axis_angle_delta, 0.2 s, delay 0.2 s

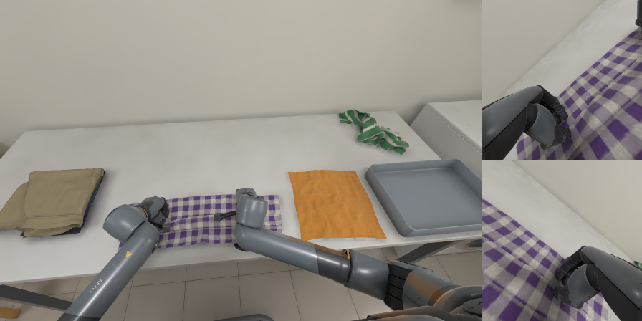R 480 -56 817, -1 1 -100, 100 -7 -1, 11, tips 17 34 123, 25 62 124, 6 60 124, -13 57 121. L 480 218 818, 0 2 -100, -100 9 0, 15, tips 17 -31 123, 25 -63 125, 6 -63 124, -14 -63 121. Base. Head -7 49. Camera 126 -10 1488, 66 -8 -75, -12 -99 0

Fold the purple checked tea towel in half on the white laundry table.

right position: -0.4 0.0 -0.4; rotation: -0.49 0.86 -0.12 0.1; gripper: 2.3; thumb: 0.0 -0.8 0.0; index: 0.0 0.5 0.0; middle: 0.0 0.7 0.0; ring: -0.1 1.0 0.0
left position: -0.4 0.1 -0.4; rotation: 0.13 0.98 0.13 0.2; gripper: 2.9; thumb: 0.0 0.9 0.1; index: 0.1 -0.6 -0.1; middle: 0.0 -0.4 0.0; ring: 0.0 -0.4 0.0
base: 0.0 0.0 0.0
